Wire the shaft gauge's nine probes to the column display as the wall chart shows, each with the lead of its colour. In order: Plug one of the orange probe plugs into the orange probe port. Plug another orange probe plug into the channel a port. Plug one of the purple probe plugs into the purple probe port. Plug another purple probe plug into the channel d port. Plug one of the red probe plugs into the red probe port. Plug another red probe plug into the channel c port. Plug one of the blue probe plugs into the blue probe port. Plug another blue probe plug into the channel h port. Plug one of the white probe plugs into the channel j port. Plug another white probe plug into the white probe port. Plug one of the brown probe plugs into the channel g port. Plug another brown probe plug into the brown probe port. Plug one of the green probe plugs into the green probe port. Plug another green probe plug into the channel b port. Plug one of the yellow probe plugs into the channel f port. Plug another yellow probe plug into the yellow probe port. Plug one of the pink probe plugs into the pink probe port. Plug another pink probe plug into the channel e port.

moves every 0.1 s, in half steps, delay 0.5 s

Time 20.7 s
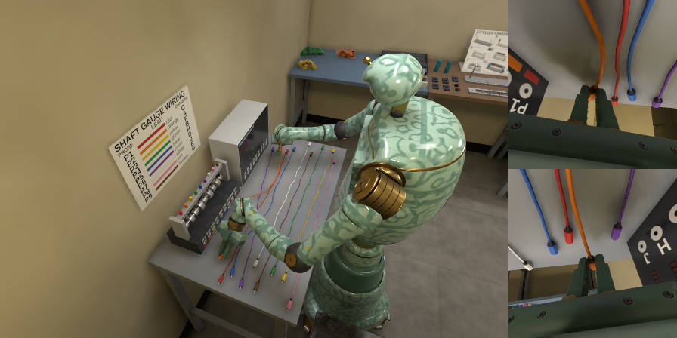C543 R526737549502577564400500503013e597698521 L456744389455576454571500430013e526698357

R457492419498460501500 L495486519500540500500
R455494420499460503500e477490497 L493486520502540499500
R454496421499460503500e474488498 L493488520502538499500
R453500419500460500500e471488493 L491490521500540500500
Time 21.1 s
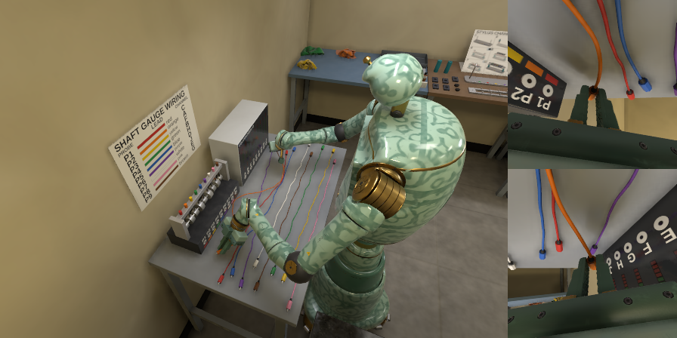C543 R518734533484576563403500475013e596699519 L455741392443576469548500412013e525695348

R453502419500460500500e469488490 L492490523500540500500
R452502422498460501500e467484491 L492492523502540499500
R451506424498460501500e466484492 L491494521502540499500
R450508434498460501500 L489498517500540500500
